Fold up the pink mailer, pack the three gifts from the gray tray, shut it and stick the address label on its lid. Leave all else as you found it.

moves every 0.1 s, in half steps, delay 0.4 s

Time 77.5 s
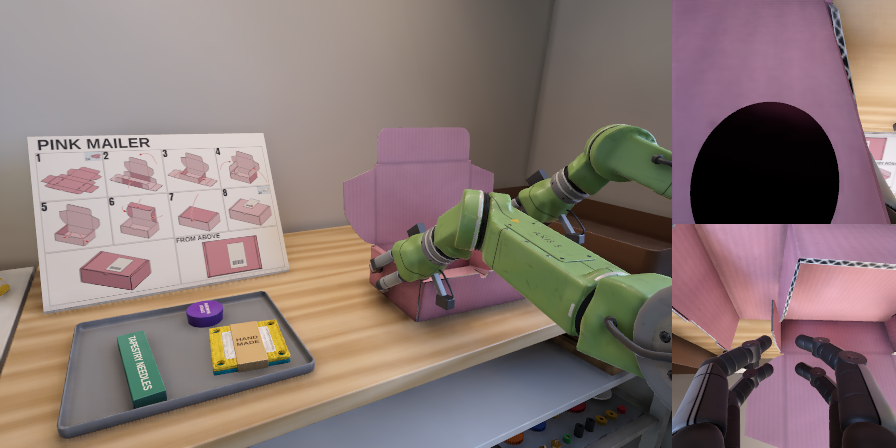C517 R584561449464570561413499450025t518479647i518521646m482521647r482479646e657534356 L527578430463563568413500452007t518514644i518492643m482491645r482511645e570537313

L499520494
L499510494
L499514494
L499522494
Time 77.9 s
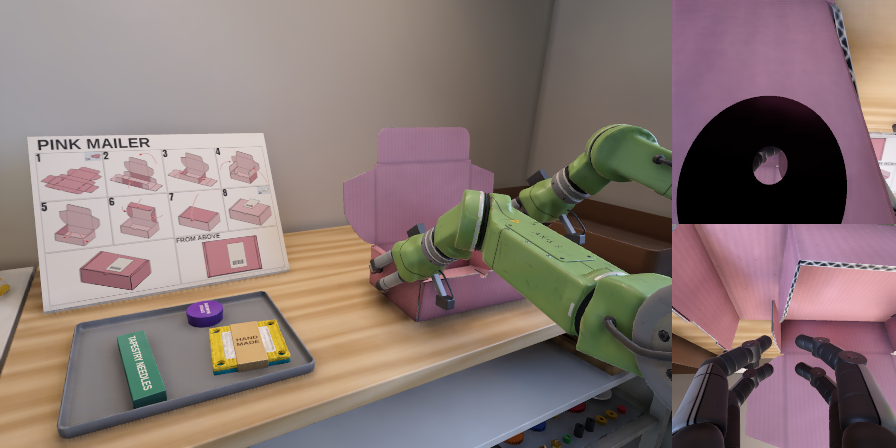C517 R584561449464570561413499450025t518479647i518521646m482521647r482479646e657534356 L527578430462564567413500451005t518514644i518493642m482491644r482511644e570537313

L498528493
L498536493
L498542493
L498548493
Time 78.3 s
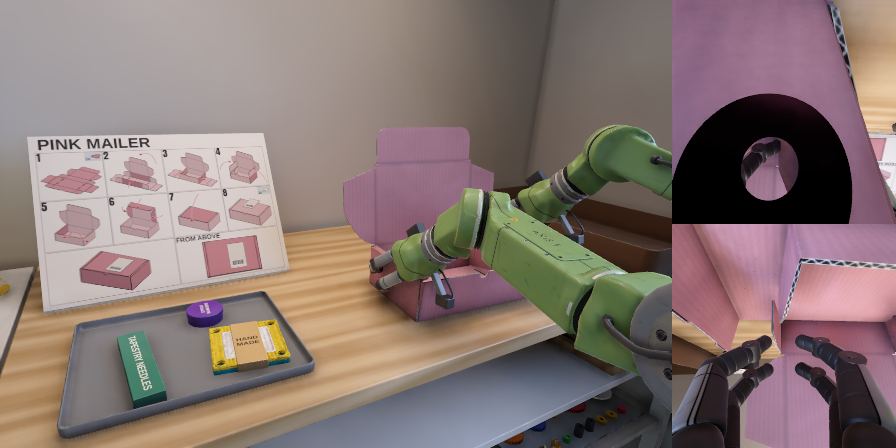C517 R584561450464571561413499450025t518479647i518521646m482521647r482479646e657534356 L527578430463564567413500451005t518514644i518492642m482491644r482511644e570537313

L496554492
L496558492
R495502504 L498550493
hold
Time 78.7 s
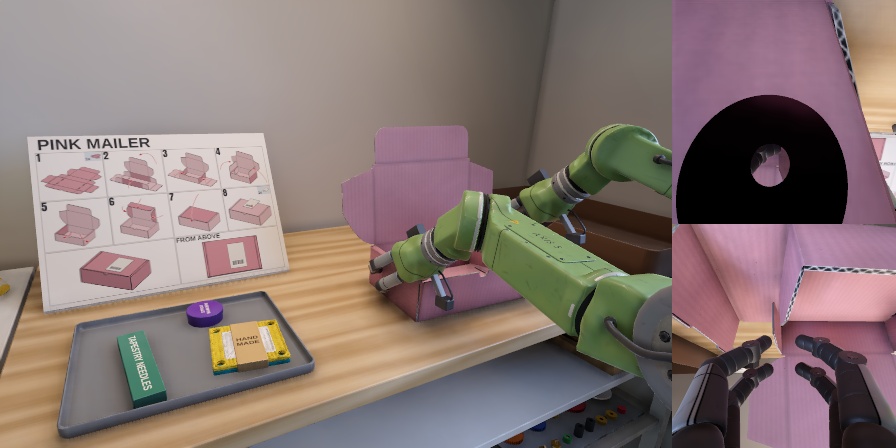C517 R584561449464570561413499450025t518479647i518521646m482521647r482479646e657534356 L527578430462563568413500451005t518513643i518493642m482491644r482511644e570537314

hold
L498550493t500495498i500507497m500513494r500483493
Lt500497499i500504499m500510496r500486495
L496552492t500498500i500502500m500509497r500488496
